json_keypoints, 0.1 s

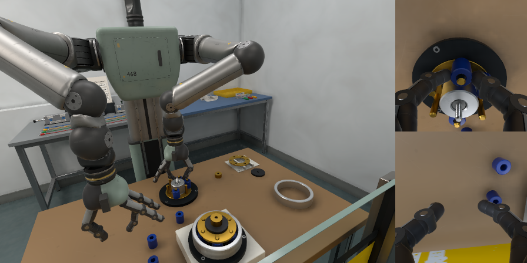R 561 -186 117, 0 0 -100, 0 100 0, 40, tips 0 -30 145, 23 103 129, 0 28 147, -23 103 129. L 316 40 49, 1 -1 -100, 44 90 0, 22, tips 0 21 145, 23 -90 138, 0 -19 146, -23 -90 138. Base. Camera 981 -124 494, -87 33 -36, 38 92 -6
{"right": {"points": [560.1, -186.5, 236.7, 560.7, -216.0, 116.6, 560.6, -156.2, 116.8], "thumb": [0.0, -29.7, 144.7], "index": [23.0, 102.8, 128.8], "middle": [0.0, 27.9, 146.7], "ring": [-23.0, 102.8, 128.8]}, "left": {"points": [315.4, 41.0, 169.0, 325.6, 58.9, 49.0, 307.2, 21.5, 49.0], "thumb": [0.0, 20.7, 144.7], "index": [23.0, -90.3, 138.5], "middle": [0.0, -18.7, 146.5], "ring": [-23.0, -90.3, 138.5]}, "base": [0.0, 0.0, 0.000]}

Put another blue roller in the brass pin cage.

{"right": {"points": [552.2, -169.5, 236.7, 553.8, -198.7, 116.5, 551.4, -139.1, 116.8], "thumb": [0.0, -30.0, 144.6], "index": [23.0, 102.9, 128.7], "middle": [0.0, 27.8, 146.1], "ring": [-23.0, 102.9, 128.7]}, "left": {"points": [315.4, 40.9, 168.6, 324.9, 57.4, 48.6, 307.9, 22.9, 48.7], "thumb": [0.0, 20.7, 144.2], "index": [23.0, -90.5, 138.3], "middle": [0.0, -16.7, 146.0], "ring": [-23.0, -90.5, 138.3]}, "base": [-0.1, 0.1, 0.000]}
